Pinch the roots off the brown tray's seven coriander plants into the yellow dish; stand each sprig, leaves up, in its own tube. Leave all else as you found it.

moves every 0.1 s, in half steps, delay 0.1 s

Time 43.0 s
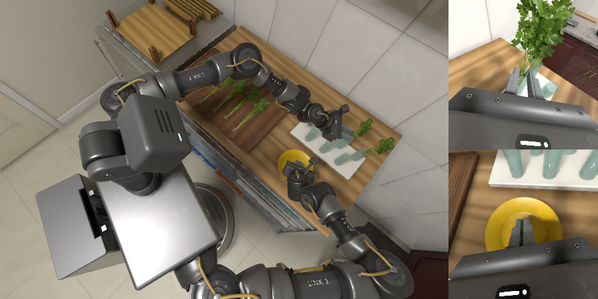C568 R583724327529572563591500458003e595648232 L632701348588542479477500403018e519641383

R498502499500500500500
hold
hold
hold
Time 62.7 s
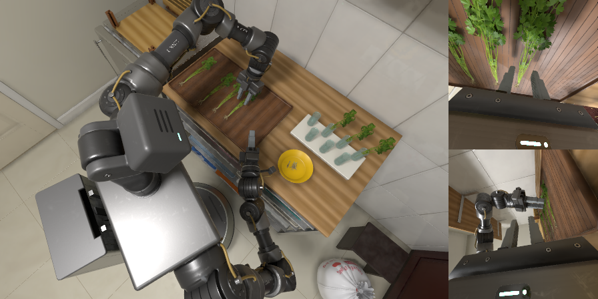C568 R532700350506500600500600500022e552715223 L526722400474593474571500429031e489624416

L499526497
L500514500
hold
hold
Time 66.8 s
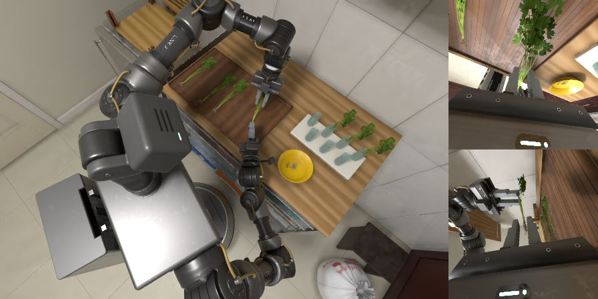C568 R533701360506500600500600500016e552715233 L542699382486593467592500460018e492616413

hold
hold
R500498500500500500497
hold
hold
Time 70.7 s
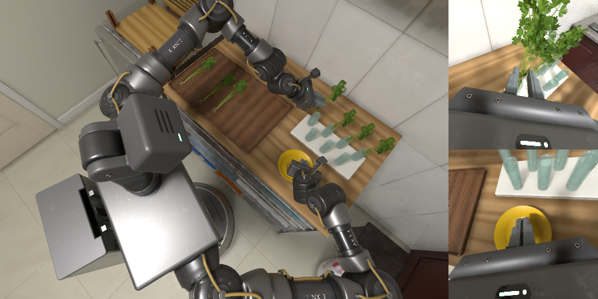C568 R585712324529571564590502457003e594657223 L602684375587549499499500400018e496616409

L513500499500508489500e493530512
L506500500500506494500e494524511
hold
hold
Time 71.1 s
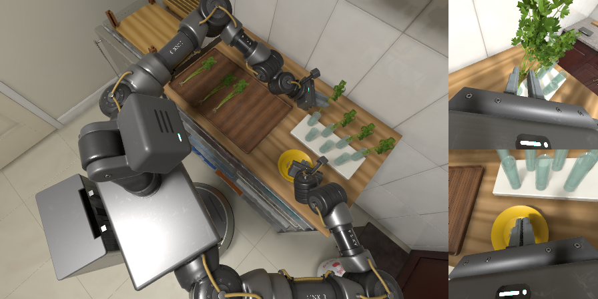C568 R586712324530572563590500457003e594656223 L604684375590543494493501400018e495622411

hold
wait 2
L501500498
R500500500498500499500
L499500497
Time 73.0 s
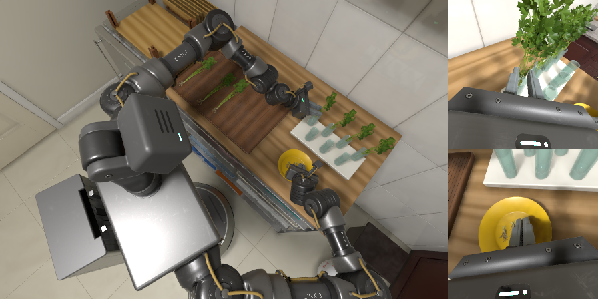C568 R586724324530572563590500457003e592664221 L604701375590543494493500400018e497637411

L500506500
hold
hold
hold
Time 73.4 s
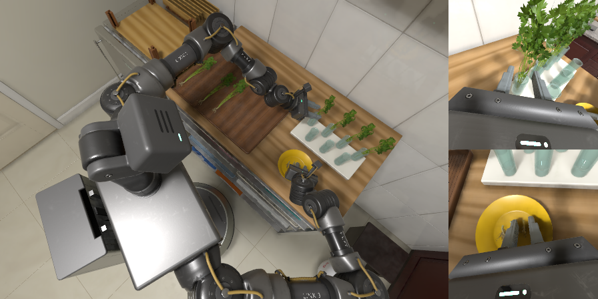C568 R586725324530572563590500457022e591665221 L604703375590543494493500400038e497639411

hold
hold
hold
R495482490 L478492501
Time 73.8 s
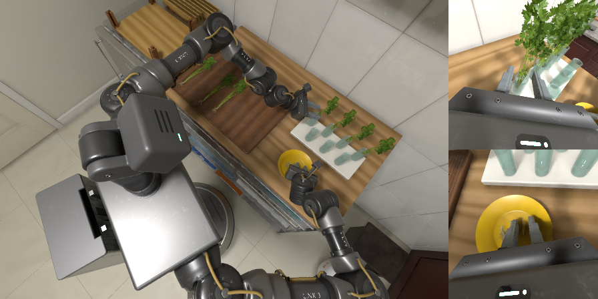C568 R586725324530572563590500457022e591665221 L604703375590543493493500400038e497639411

R489462477502500501500 L456482503
R479440464 L428474510501498503500
R468428460506502502500 L410472511502496507500
R453424472515510510500 L394482522501488522500e444440535
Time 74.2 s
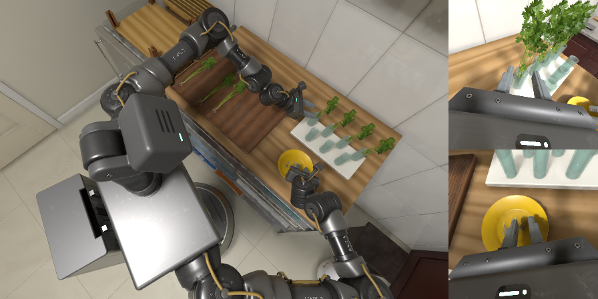C568 R584719320530572563590501457022e592661218 L597700375590543494493500400038e492636416

R439432492529518519500 L388496531500480534500e461422520
R431452519541522528500 L393510541498472546500e483410500
R432476539544522531500 L402520545498468552500e504414482
R434490550546520536500 L407526551494466557500e514420473
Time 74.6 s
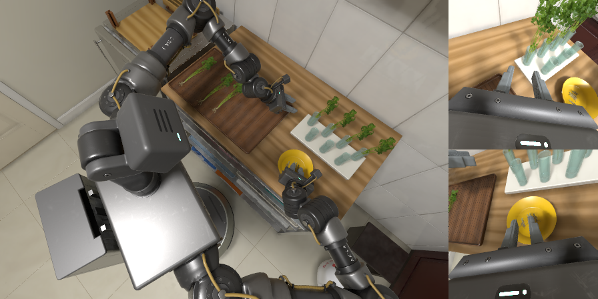C568 R573705318529563572585518450022e593658215 L575699380580560503505499400038e483623420

R437490554546518536500 L407526551492466557500
R438490552545514540500 L407526551488466555500e502462488
R439490550545512540500 L405524548486466555500e496488499
R441490550543510544500 L403526547482464555500
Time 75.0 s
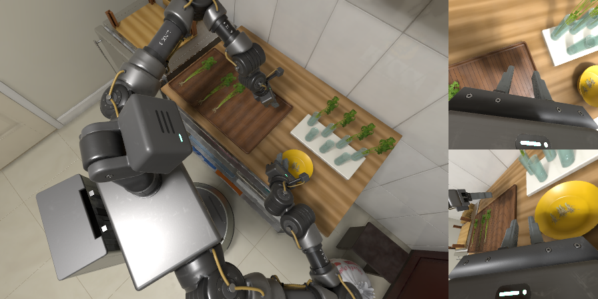C568 R562704326525549584571549450022e582683212 L559703389555582513524499403038e484611417

R443492549543508544500 L403526547480466554500
R445490550543506546500 L408524547477466551500
R444494547540504547500 L409524545473466550500
R445492544535500545500e437554526 L412524542473468545500
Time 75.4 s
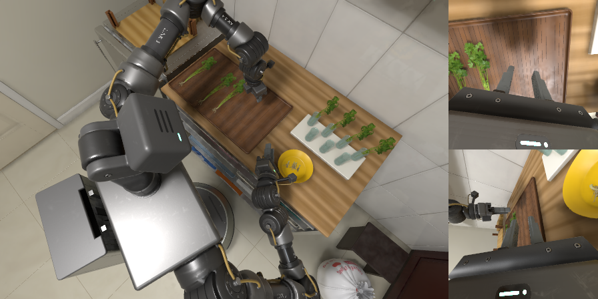C568 R549702337517527595545583468022e563706214 L538709399516598508548500412038e480611419

R451492539530498539500e452538525 L420522538473472539500
R457494535527496536500 L432518534475476533500
R462496528524494532500 L440516529476478530500
R470496523517494528500 L449512522481482523500
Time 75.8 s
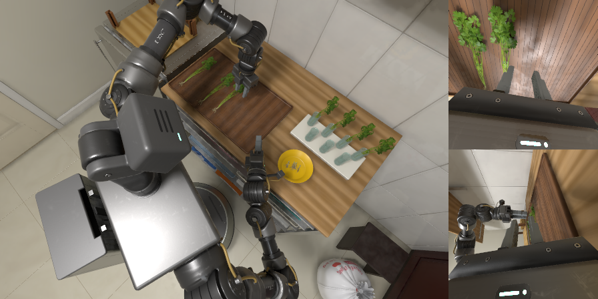C568 R539700345511511599519597487022e552715219 L522713406489599490565499424038e476615422

R476496519513496522500 L459510519485486518500
R480496514511496517500 L469508514489490513500
R486500510508498512500 L479506509490494509500
R493500506 L490502505494496504500
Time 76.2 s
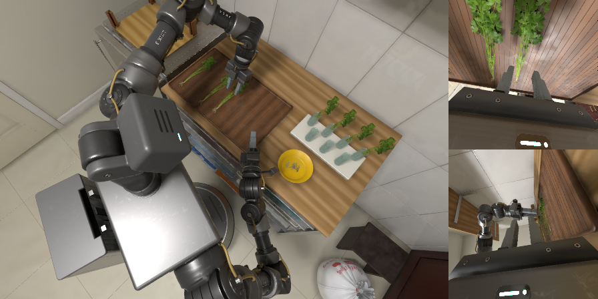C568 R533700349507502600502600498022e548718221 L513715410478595476572500431038e475619424

hold
hold
hold
hold
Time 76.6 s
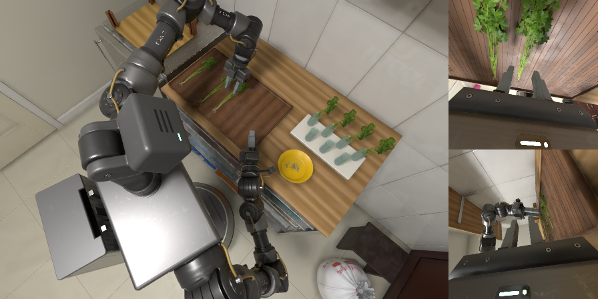C568 R532700350507500600500600500022e547718222 L512716411476593473574499432038e474619424

hold
hold
hold
hold
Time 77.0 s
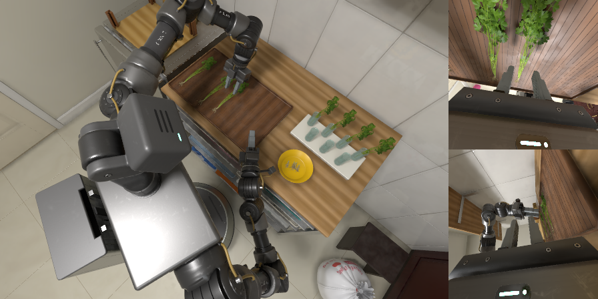C568 R532700350507500600500600500022e547718222 L512716411476593473574499432038e474619424

hold
hold
L499502502499500502497
L498518499499500502496
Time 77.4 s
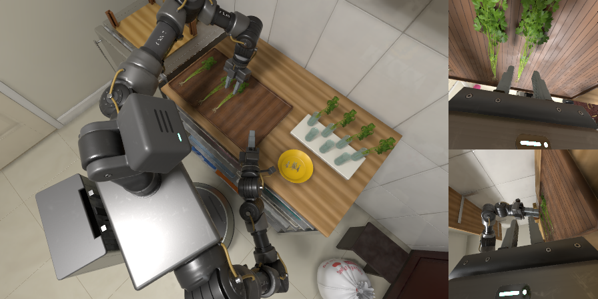C568 R532700350507500600500600500022e547718222 L512716411476593473574499432038e474619424

L499534497
L499544497502502501497
L500542500
L498536499
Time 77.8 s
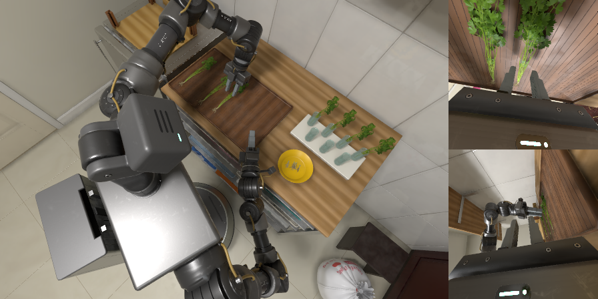C568 R532700350507500600500600500022e547718222 L512721411475593473573500432031e476623424

L498526499e499528504
L498516499
L500506500
hold
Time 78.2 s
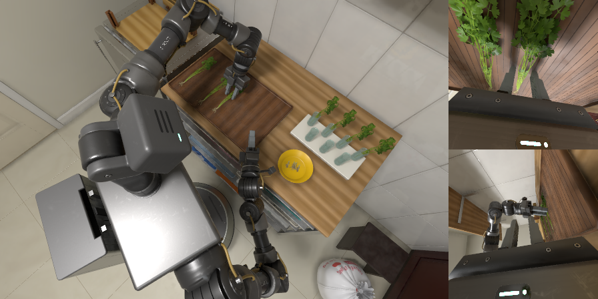C568 R532700350507500600500600500022e547718222 L512727411475593474573501432031e477628424

L501498498500500500497
hold
L500500500500500500497
hold
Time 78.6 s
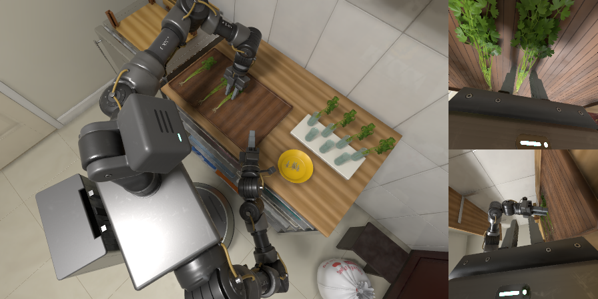C568 R532700350507500600500600500022e547718222 L512727411475593474573501432028e477628424

L500500500500500500497
hold
L500498500500500500497
hold
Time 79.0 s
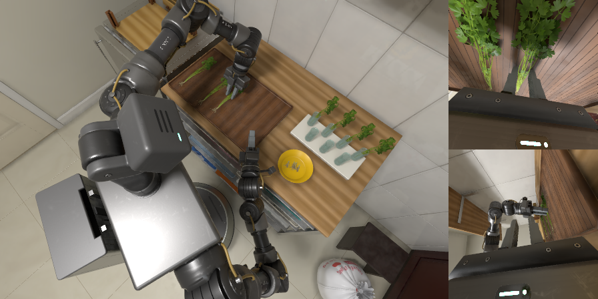C568 R532700350507500600500600500022e547718222 L512727411475593474573501432022e477628424

L500500500
hold
L500500500500500500497
L500500500500500500496
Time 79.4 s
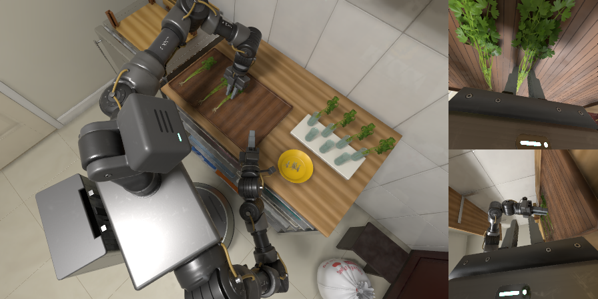C568 R532700350507500600500600500022e547718222 L512727411475593474573501432020e477628424

L500500500500500500509
L500500500500500500497
L500500500500500500496
L500500500500500500509
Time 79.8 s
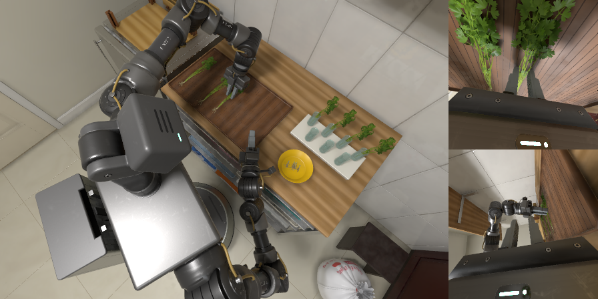C568 R532700350507500600500600500022e547718222 L512727411475593474573501432018e477628424

hold
L498500499500500500497
hold
L500498500
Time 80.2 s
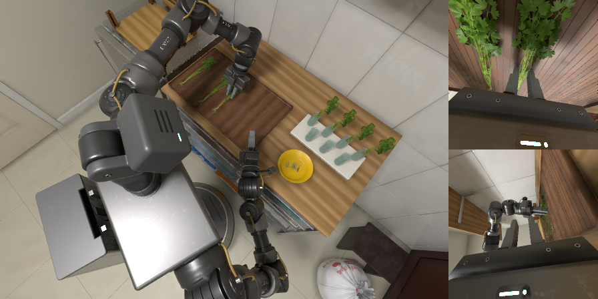C568 R532700350507500600500600500022e547718222 L512727411475593474573501432018e477628424

L500498500500500500509
hold
L501500498500500500497
L501500498500500500509
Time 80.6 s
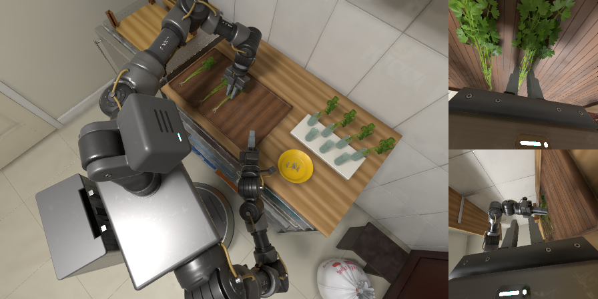C568 R532700350507500600500600500022e547718222 L512727411475593474573501432017e477628424

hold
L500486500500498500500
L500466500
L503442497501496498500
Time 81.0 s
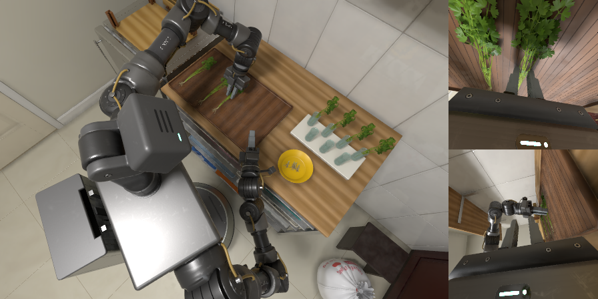C568 R532700350507500600500600500022e547718222 L512727411475593474573501432017e477628424

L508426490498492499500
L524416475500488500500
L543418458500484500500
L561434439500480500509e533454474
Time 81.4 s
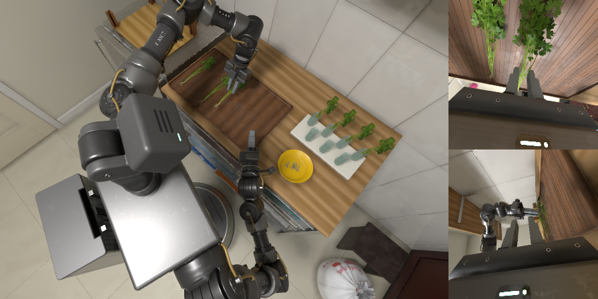C568 R532700350507500600500600500022e547718222 L514713409477593472577500436018e474620424

L573454431499478502500e546466468
L573472429499480502509e550482468
L567484433498482499500e544500474
L560488443498484499500e539502476
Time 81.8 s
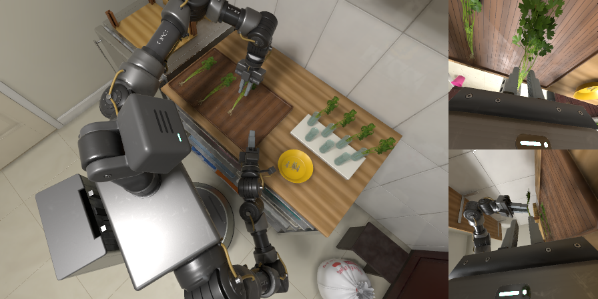C568 R532700350507500600500600500022e547718222 L527702396480593470585501447018e482614419

L550490450500484500500e534502478
L543490458500488500500
L534494466500490500500
L527494474499492497500
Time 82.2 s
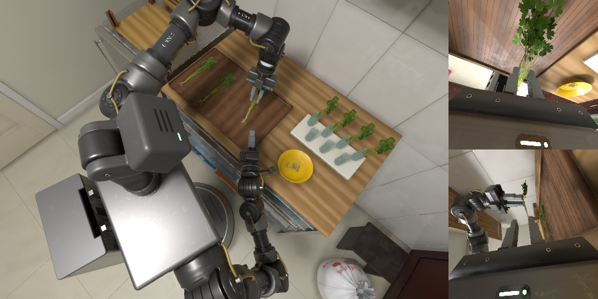C568 R532700350507500600500600500022e547718222 L538700386484593468590501456018e490614414

L520496482
L512496492
L504498495500498500500
L501500498
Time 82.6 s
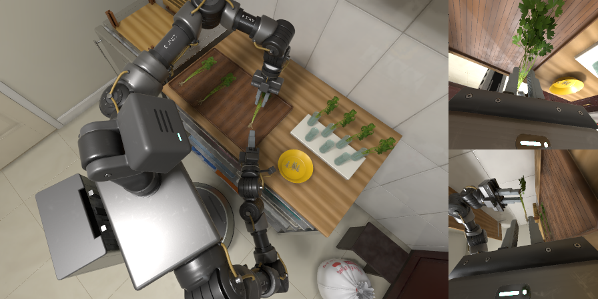C568 R532700350507500600500600500022e547718222 L542699382486593467591499459018e492614412

hold
hold
hold
hold
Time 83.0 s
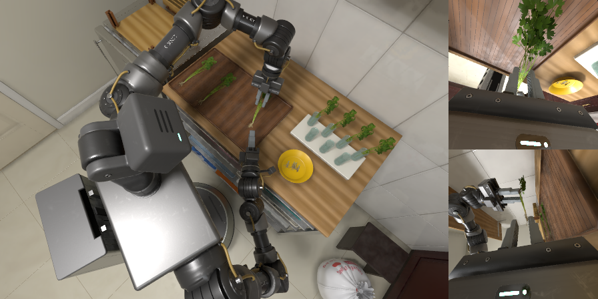C568 R532700350507500600500600500022e547718222 L542699382486593467592500460018e492615412

hold
hold
R502500518500500500497
R503502537
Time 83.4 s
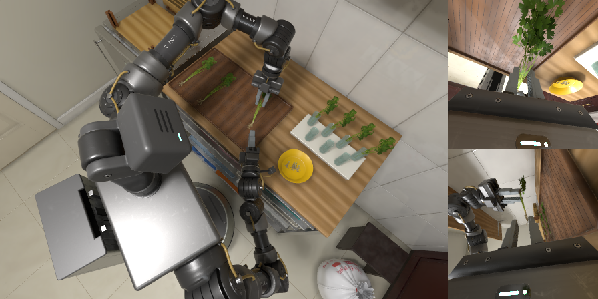C568 R532700350507500600500600500022e547718222 L542699382486593467592500460018e492615412

R505502549
R504504546500500500497
R502502539500500500497
R502500529500500500497
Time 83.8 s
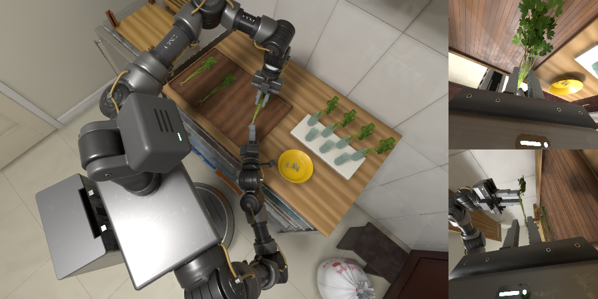C568 R533700358507500600500600500018e547718230 L542699382486593467592500460018e492615412

R501500515
hold
hold
R499498497500500500497
